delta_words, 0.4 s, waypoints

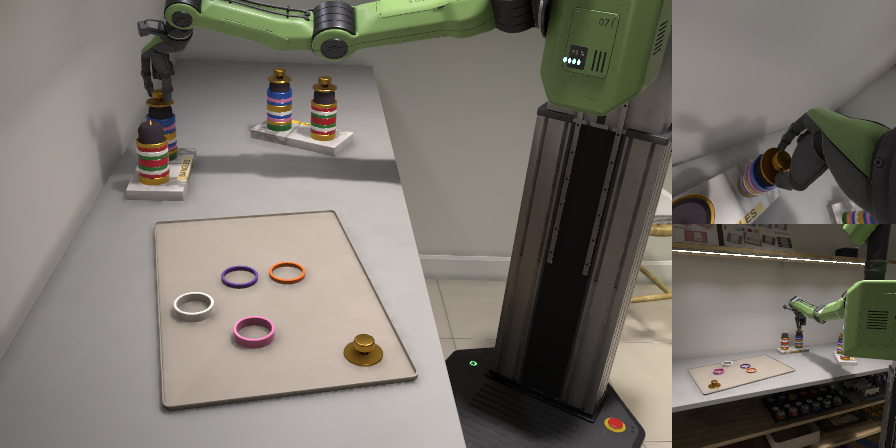R -341 486 1456, 0 100 0, -59 0 81, 19, tips 8 23 125, 22 69 126, 7 45 69, -10 41 62. Base. Camera 1450, 2 47 88, 100 -5 0

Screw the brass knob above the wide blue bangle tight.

R right 0 tipaway 0 close 19t499520498i503481496m500500499r500500500 B500500500
